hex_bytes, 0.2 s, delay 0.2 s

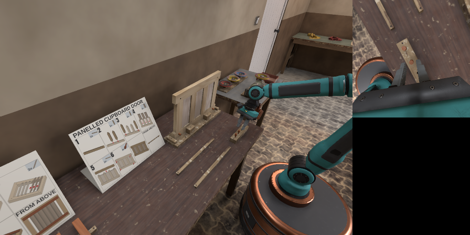R 415 695 899, -24 96 -17, -57 0 82, 27. Base. Camera 774, 2 58 82, 100 -3 0

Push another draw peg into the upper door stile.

7F88018787E88427F9C22800800800
